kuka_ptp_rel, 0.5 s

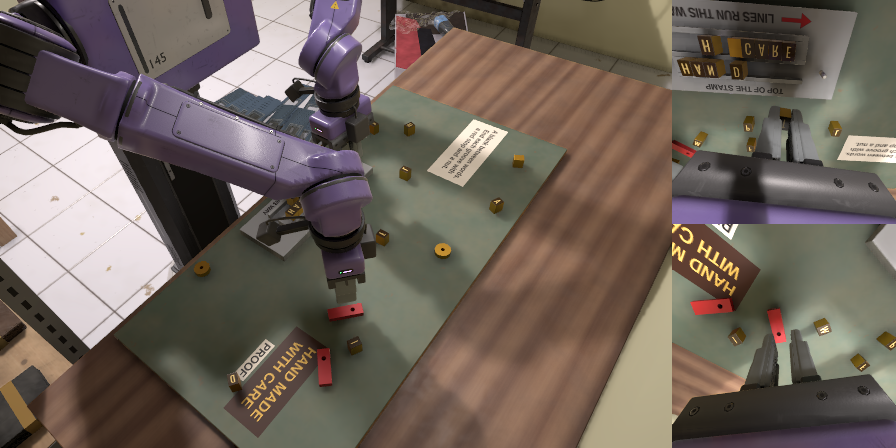R joints 116 15 39 76 -29 -70 7, 583 -138 71, -1 0 -100, -77 64 1, 19. L joints 132 11 42 112 -47 -53 82, 441 53 84, 10 0 -99, 9 100 1, 13. Torso joints 712. Camera 871 -423 687, -46 46 -76, 76 64 -8

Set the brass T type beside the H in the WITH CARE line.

R: PTP_REL {A1 -6.50, A2 -0.48, A3 2.81, A4 -10.99, A5 0.09, A6 -3.80, A7 -13.22}
L: PTP_REL {A1 2.04, A2 -15.92, A3 6.27, A4 -3.64, A5 3.21, A6 2.22, A7 15.62}
L: GRIP(5.9)
